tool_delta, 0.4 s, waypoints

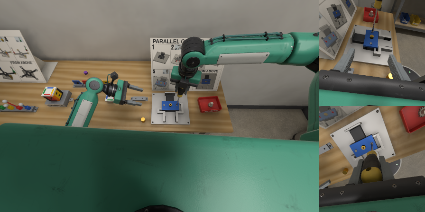R 102 482 327, -1 100 1, 96 1 -27, 33. L -99 547 330, 90 44 -1, -1 1 -100, 74. Base. Head 4 63. Camera 678, 0 89 45, 100 0 0

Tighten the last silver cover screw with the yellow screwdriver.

R499500504500500604468 L500500500 B500500500 E499500
